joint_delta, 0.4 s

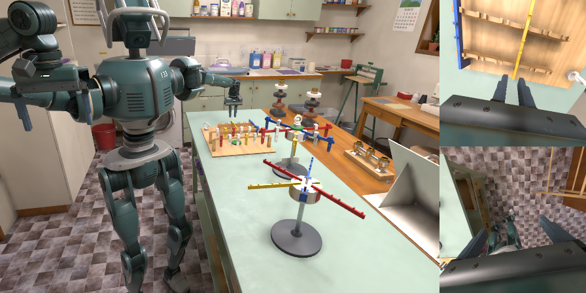R joints 144 71 -108 110 -61 115 -116, 331 -344 1290, -1 0 -100, -35 -94 0, 110. L joints 103 139 -108 51 -92 76 -118, -171 737 934, -1 0 -100, -51 -86 0, 22. Torso joints 495. Base. Camera 988 -467 1511, -65 62 -44, 68 73 3

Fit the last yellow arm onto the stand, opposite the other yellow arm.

L533500471476497476488500 B500500500
